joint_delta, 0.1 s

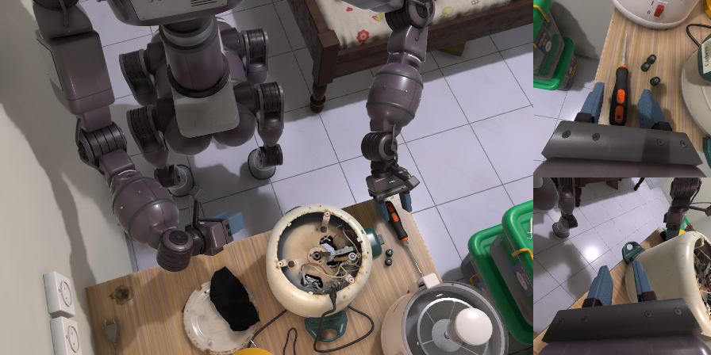R joints 49 10 -13 77 75 -100 52, 610 10 150, -40 74 -55, 39 68 63, 33. L joints 23 58 -32 98 1 -40 -110, 641 419 54, 78 12 -62, 15 -99 -1, 53. Torso joints 174. Camera 995 19 1281, -39 8 -92, 22 98 -1

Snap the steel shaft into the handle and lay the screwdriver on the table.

R499500500499500500500500 L467539528582522458501500
